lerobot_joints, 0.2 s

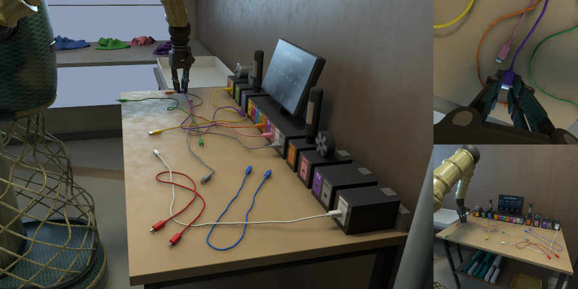R joints 123 -3 42 103 -53 -42 148, 635 147 46, -1 -1 -100, -96 -28 1, 19. Torso joints 660. Base. Camera 565 -1401 523, 13 89 -43, 99 -13 2
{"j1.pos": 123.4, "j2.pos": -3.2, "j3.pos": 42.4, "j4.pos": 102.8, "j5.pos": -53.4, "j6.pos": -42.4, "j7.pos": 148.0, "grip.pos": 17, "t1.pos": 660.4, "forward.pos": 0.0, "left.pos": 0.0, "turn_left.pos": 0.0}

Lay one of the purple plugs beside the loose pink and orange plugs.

{"j1.pos": 122.3, "j2.pos": -6.0, "j3.pos": 41.1, "j4.pos": 101.6, "j5.pos": -52.5, "j6.pos": -40.3, "j7.pos": 152.7, "grip.pos": 0, "t1.pos": 660.7, "forward.pos": 0.1, "left.pos": 0.0, "turn_left.pos": 0.0}
